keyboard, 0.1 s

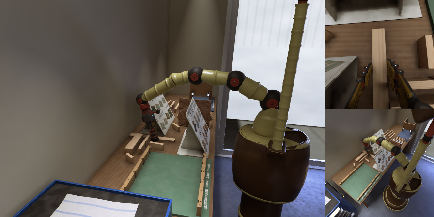R -31 677 1510, 36 93 -8, -25 1 -97, 43. Base. Camera 1506, 1 30 95, 100 -2 0

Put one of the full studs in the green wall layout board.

> d1 r6 w1 x11
